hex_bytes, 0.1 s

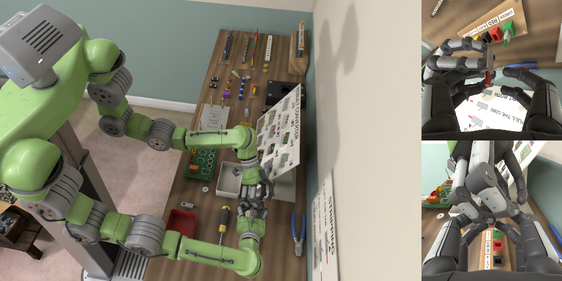R 154 1033 539, 17 35 92, 98 -3 -18, 10, tips 18 -13 146, 18 14 146, -18 13 146, -18 -14 145. L 183 1019 536, 28 75 -60, 68 29 68, 36, tips 18 24 131, 18 -28 135, -18 -24 130, -18 24 130. Base. Camera 1990, 0 78 63, 100 0 0

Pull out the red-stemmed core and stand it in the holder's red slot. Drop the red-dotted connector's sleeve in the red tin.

7FC807802800800800FFF8008008008008008008008008008008008007E17EC7E585F95E948B368007CD8008007FC7EC8007ED7FC8007DB805800800800
